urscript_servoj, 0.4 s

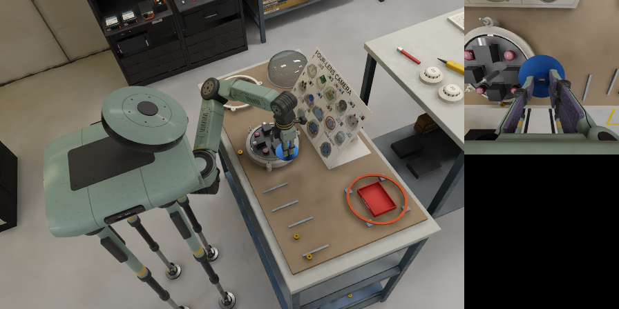R joints -65 109 57 119 57 107 -66, 567 -3 144, 0 0 -100, 1 -100 0, 27. Torso joints 595. Base. Camera 236 -816 1312, 9 60 -80, 93 -33 -14
servoj([-1.1319, 1.8939, 1.0014, 2.0786, 0.9917, 1.8637, -1.1454])
rq_move(199)
set_torso([0.595])
set_base([0.000, 0.000, 0.0000])

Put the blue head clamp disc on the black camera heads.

servoj([-1.4025, 1.9158, 0.9860, 2.0319, 0.9688, 1.8927, -0.8499])
rq_move(217)
set_base([0.000, 0.000, 0.0001])
